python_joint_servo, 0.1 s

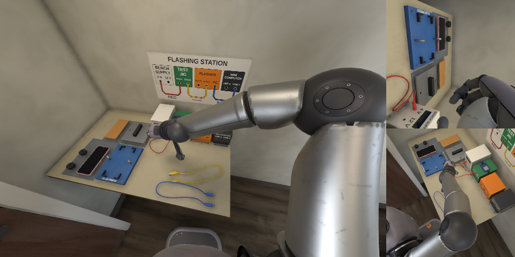R joints 137 7 50 113 48 18 -136, 465 153 206, 64 2 -77, -2 100 0, 14, tips 15 21 90, 14 58 92, 5 36 62, -8 34 55. Torso joints 801. Base. Camera 129 4 622, 67 4 -75, 5 -100 0
arm.servo_j([2.390, 0.122, 0.881, 1.970, 0.831, 0.308, -2.367])
arm.gripper.move(0.014)
arm.move_thumb(0.015, 0.021, 0.090)
arm.move_index(0.014, 0.058, 0.092)
arm.move_middle(0.005, 0.036, 0.062)
arm.move_ring(-0.008, 0.034, 0.055)
torso.move(0.801)
base.move(0.000, 0.000, 0.000)

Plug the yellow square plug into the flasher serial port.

arm.servo_j([2.389, 0.122, 0.881, 1.969, 0.831, 0.308, -2.367])
arm.gripper.move(0.023)
arm.move_thumb(0.015, 0.011, 0.101)
arm.move_index(0.012, 0.070, 0.104)
